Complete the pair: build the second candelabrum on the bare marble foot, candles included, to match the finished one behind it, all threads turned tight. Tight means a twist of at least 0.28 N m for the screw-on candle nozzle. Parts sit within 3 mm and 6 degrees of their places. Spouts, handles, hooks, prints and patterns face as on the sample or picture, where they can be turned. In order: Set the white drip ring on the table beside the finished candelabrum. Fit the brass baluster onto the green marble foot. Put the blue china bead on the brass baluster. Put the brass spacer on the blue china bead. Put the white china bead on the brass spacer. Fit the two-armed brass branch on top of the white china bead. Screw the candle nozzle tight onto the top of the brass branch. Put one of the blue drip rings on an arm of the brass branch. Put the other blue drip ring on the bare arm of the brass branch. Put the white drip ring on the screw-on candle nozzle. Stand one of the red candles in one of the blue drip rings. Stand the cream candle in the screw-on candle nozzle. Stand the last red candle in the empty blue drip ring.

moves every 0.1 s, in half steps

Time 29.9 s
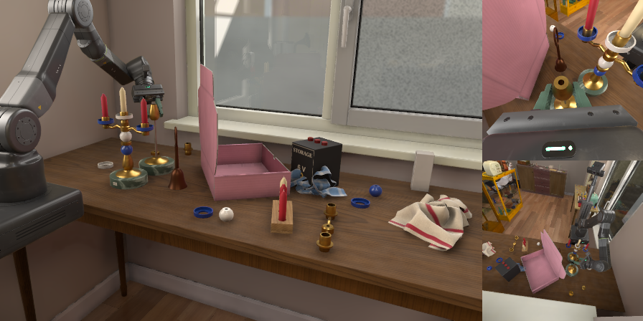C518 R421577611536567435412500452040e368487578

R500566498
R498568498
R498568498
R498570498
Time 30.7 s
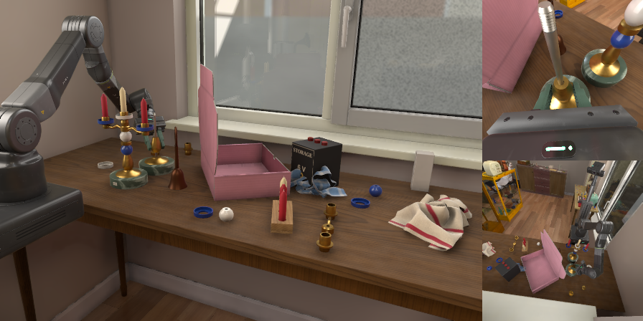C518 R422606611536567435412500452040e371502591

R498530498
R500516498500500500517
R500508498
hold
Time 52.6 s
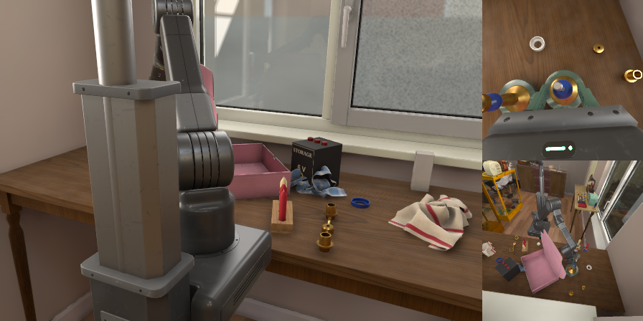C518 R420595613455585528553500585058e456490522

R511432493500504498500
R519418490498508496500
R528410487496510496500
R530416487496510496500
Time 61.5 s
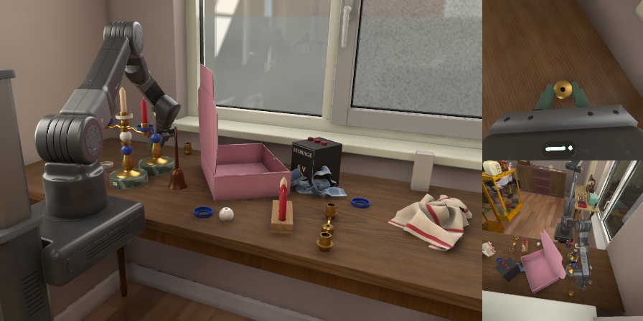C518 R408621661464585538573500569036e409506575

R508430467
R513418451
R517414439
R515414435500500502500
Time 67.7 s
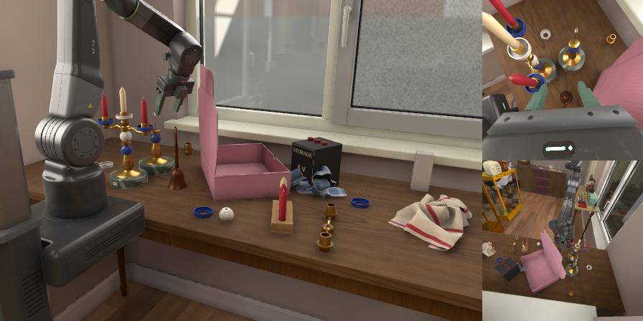C518 R439564577464586537571500570061e409457499

R533494403
R529508401
R527522400498498500500
R524532404
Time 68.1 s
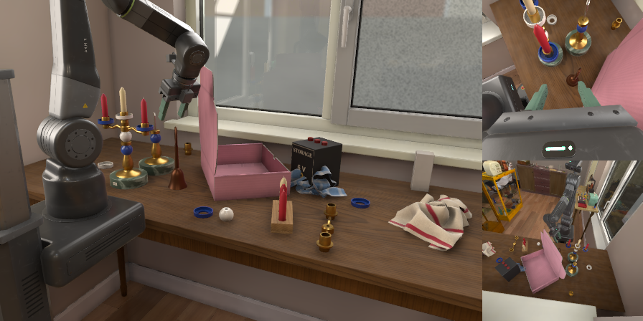C518 R447565553465586536571500571061e407456491

R524538406498498498500
R528542408
R532546411498498498500
R535552415
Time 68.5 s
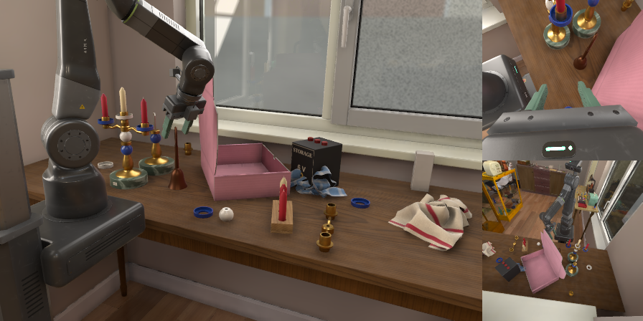C518 R453574532465587535570499571061e411456491

R539556420496496498500
R548562431494494497500
R556568444494492497500
R565570457496490496500
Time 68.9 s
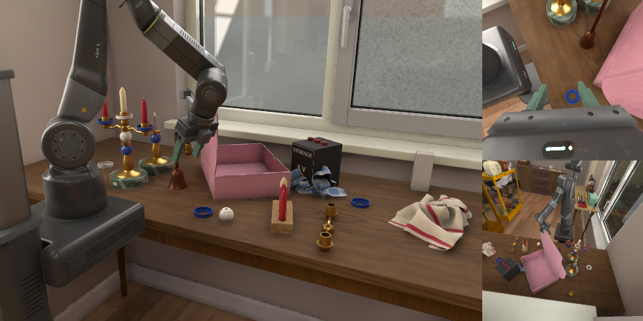C518 R464587517465588532567500574061e429460494

R570572465496486496500
R571572472494486495500
R573570478495486493500
R568564483497486494500
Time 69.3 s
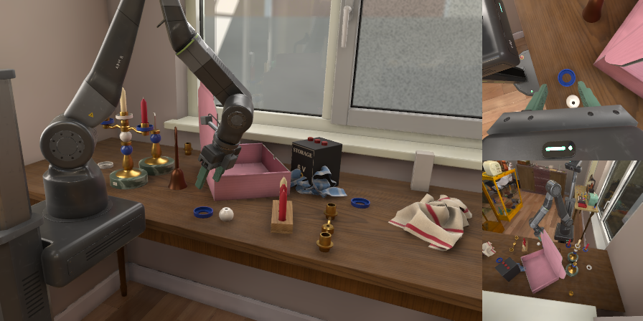C518 R480603510464590526559500581061e452471498

R560556488496488496500
R541538492496490496500
R525522497498494496500
R510510499
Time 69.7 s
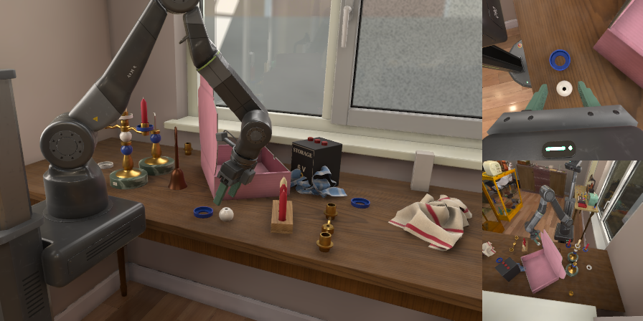C518 R490612509465591522552500585061e463478500

hold
hold
hold
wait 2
R496498502
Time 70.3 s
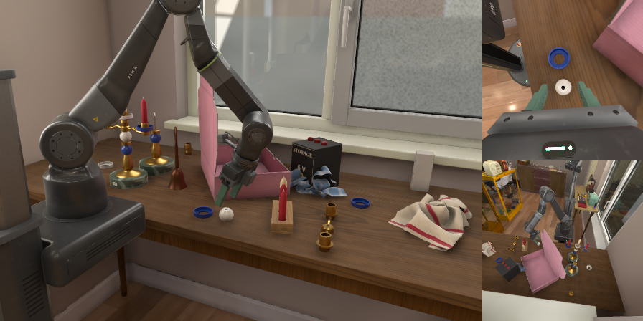C518 R491613509465591522552500585061e464479500

hold
hold
hold
R498506500
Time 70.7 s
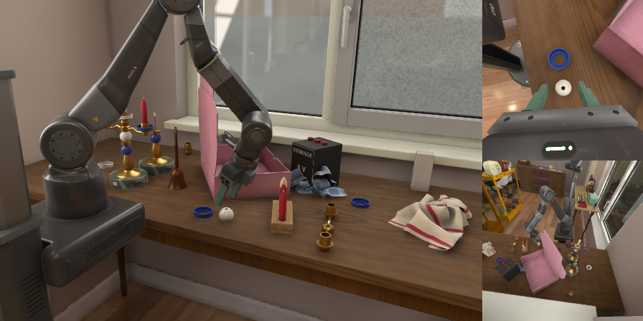C518 R491613509465591522552500585061e463479500

R498516500
R498532500
R500542500
R500540500
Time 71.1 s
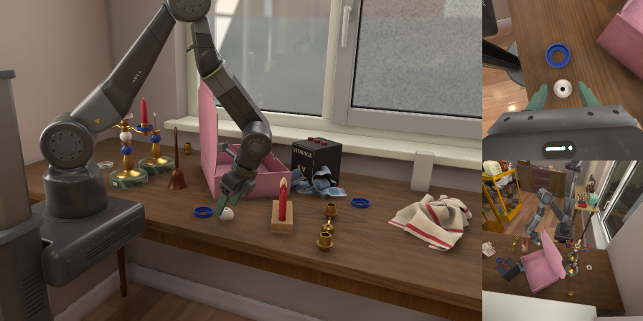C518 R491619509465591522552500585061e468483501

R498534500
R496524500
R498516500
R498508500
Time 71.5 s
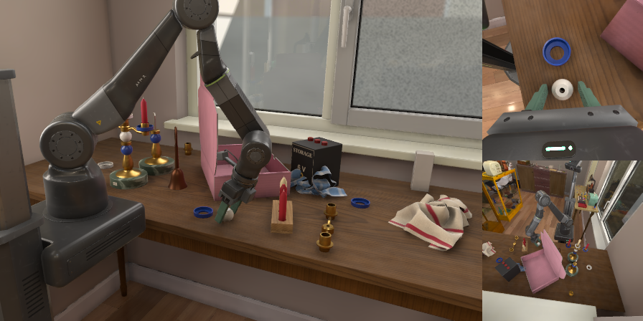C518 R491625509465591522552500585061e472487502

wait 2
R498498500500500500460
R498500500500500500460
R498500500500500500460
hold
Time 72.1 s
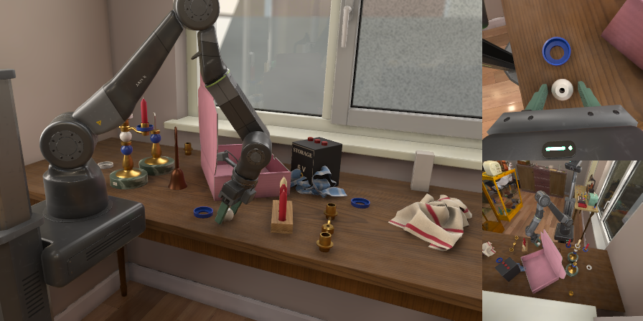C518 R491626509465591522552500585061e473487502

hold
R498498500500500500460
hold
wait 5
R498486500
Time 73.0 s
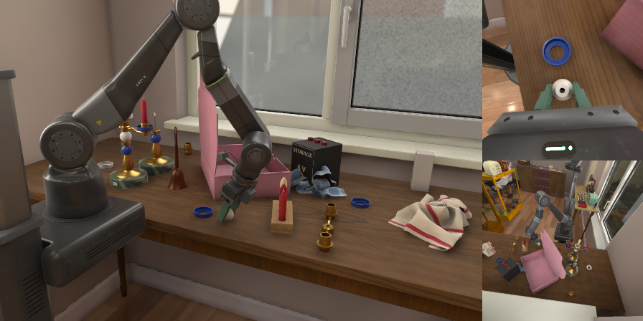C518 R491625509465591522552500585039e473487502

R494470501
R482448500
R470430501500502498500
R455416503
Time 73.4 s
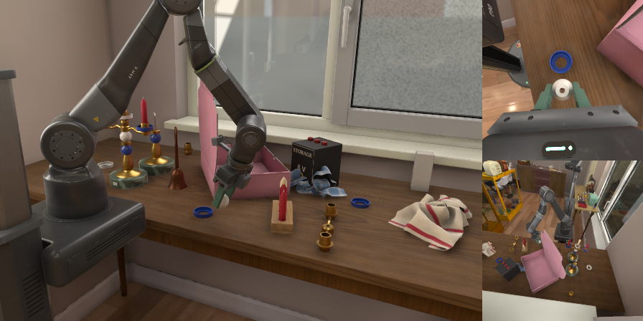C518 R486613509466592522553499585039e464479501

R445410504498502500500
R441410506498502500500
R441412508500504500500
R438414513500504500500
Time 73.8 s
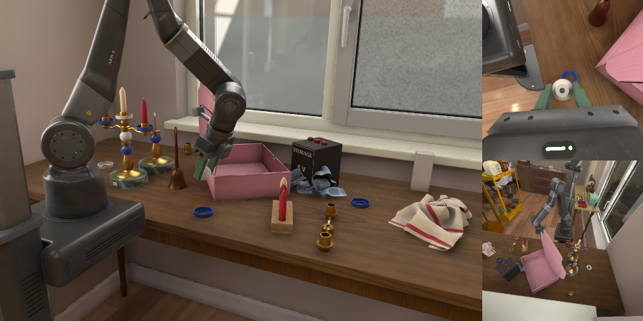C518 R473593511467592522555500583039e441465497

R437416523
R438422537500502500500
R440432552500502500500
R444442568500500500500
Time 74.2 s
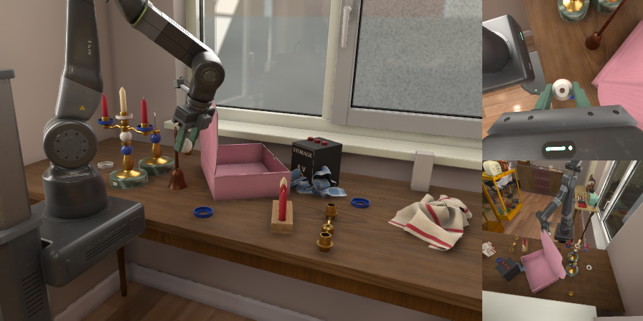C518 R460577520469592522556500583039e416457492

R451452581
R458464592
R463470597502498502500
R465476601
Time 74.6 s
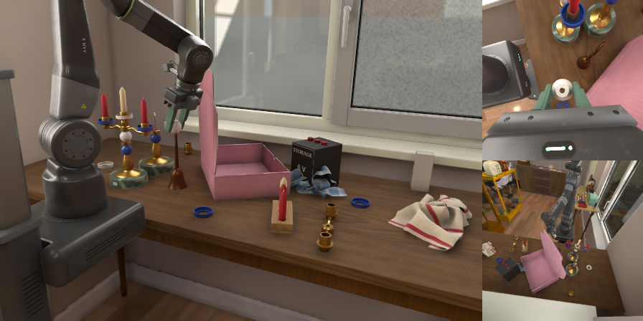C518 R451569537468592521556500583039e407456491

R463484603
R461490602502498502500
R463492601
R463496603
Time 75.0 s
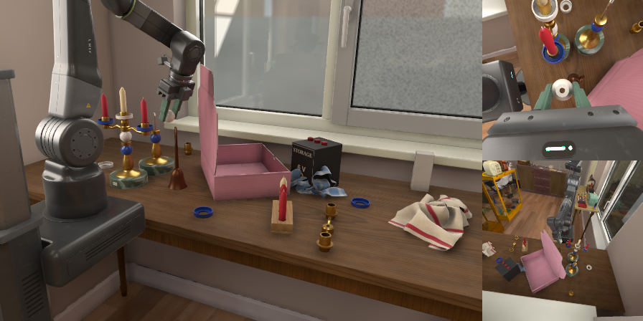C518 R442566562467592521554501584039e408456496

R461498602504498500500
R459500602
R459502600
R461502600502500502500
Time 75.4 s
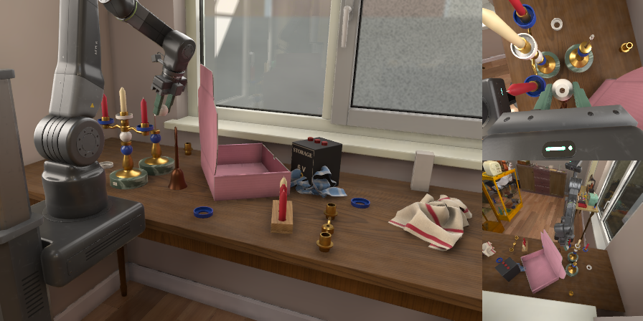C518 R432566584467592521553500584039e409458507

R461504600502498502500
R464504595
R467504583
R476502558
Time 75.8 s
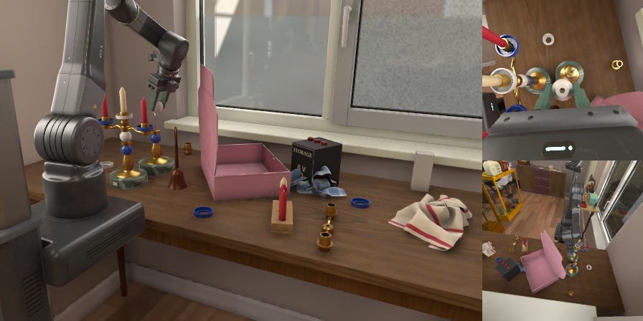C518 R424567603466592521553500585039e409462520

R484502534
R495500513
hold
R500498498
hold
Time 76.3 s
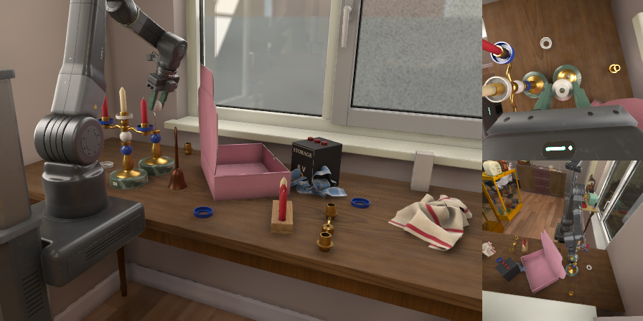C518 R423567606466591521553500585039e409463523

hold
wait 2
R502500496
hold
hold
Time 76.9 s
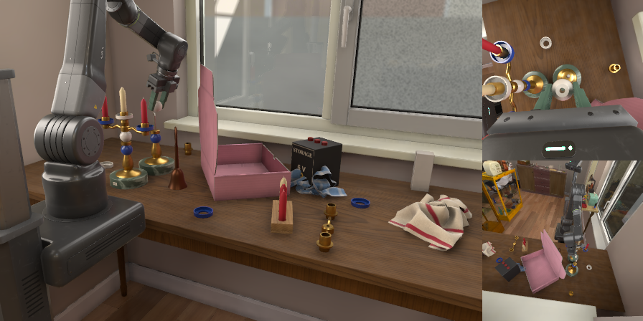C518 R423567606466591521553500585039e409463523

hold
R496498504
R491498511500498500500
R488500519
R485502523
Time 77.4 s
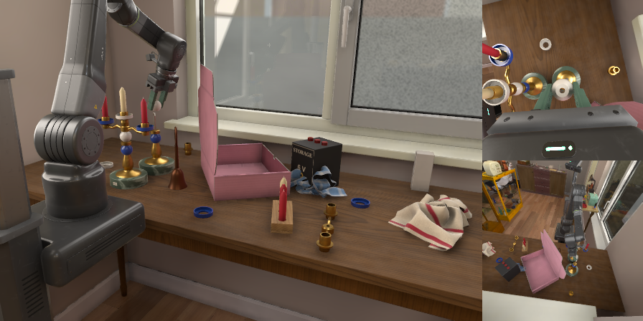C518 R422568609465591521552500585039e409464525

R488504519
R491504513
R495504508
R498506502
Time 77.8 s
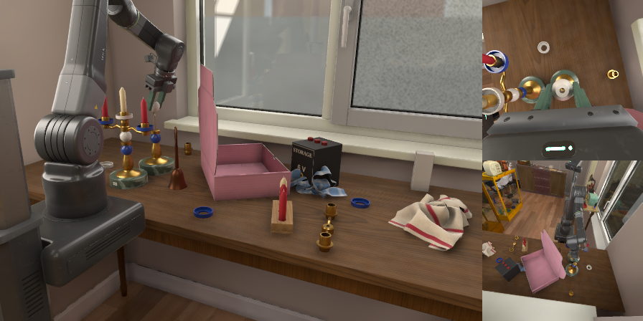C518 R420569613465591521552500585039e409465528

R498506500
R498508498
R500508498
R500508498
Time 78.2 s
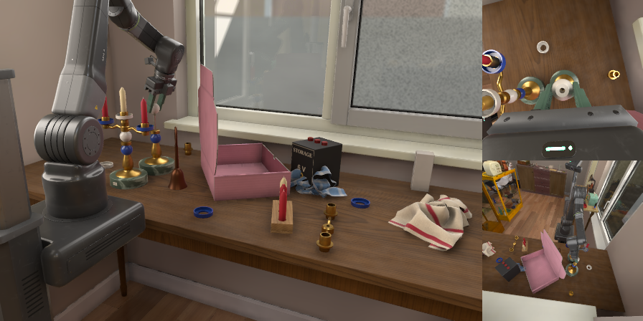C518 R420571613465591521552500585039e409466529

R500512496
R498520496
R500534498
R500548498
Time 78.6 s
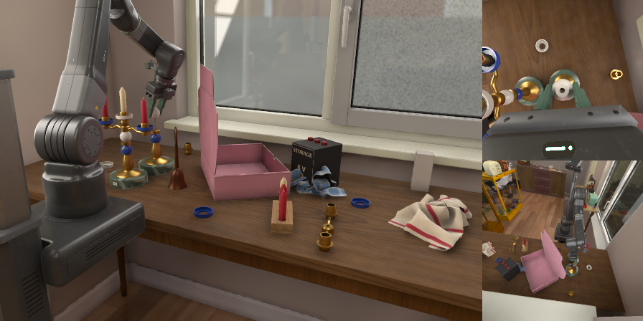C518 R420576613465591521552500585039e409467532

R500548498
R498538498
R498526496
R500514496502500500518
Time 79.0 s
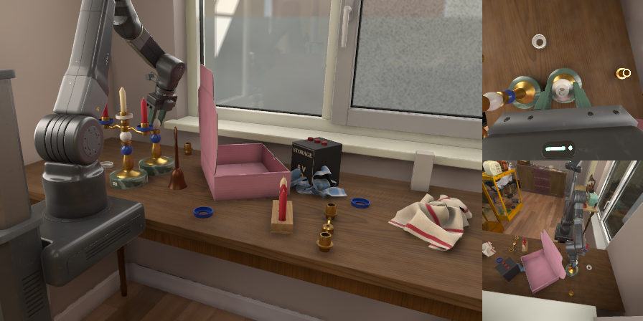C518 R419585613465591521552500585039e411470536

R500506498
R500502498
hold
hold
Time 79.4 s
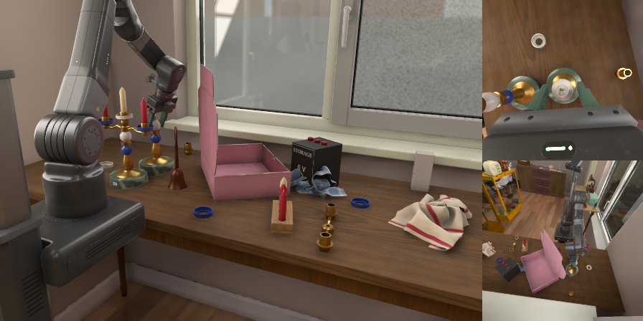C518 R420586613465591522552500585057e411470537

hold
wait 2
R500486498
R500470496500500500495
R508458481498496498500
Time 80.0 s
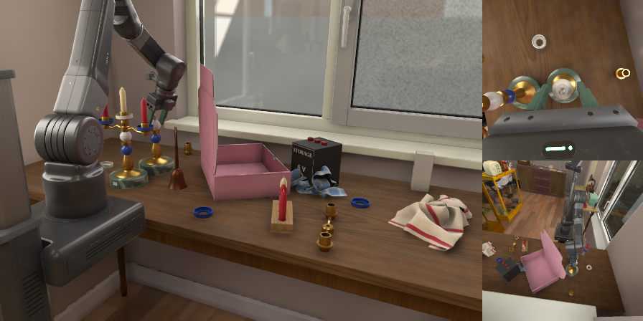C518 R420583613465591521552500585057e410469535

R518450462496490496500
R529444439497484494500
R537442421495480489500
R542444414493476487500
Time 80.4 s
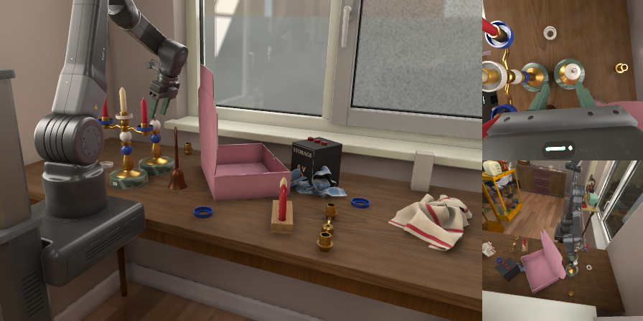C518 R425573603467593517544499590052e410463523

R544446412495476487500
R548450413495476489500
R550452411495474489500
R554456411495474487500
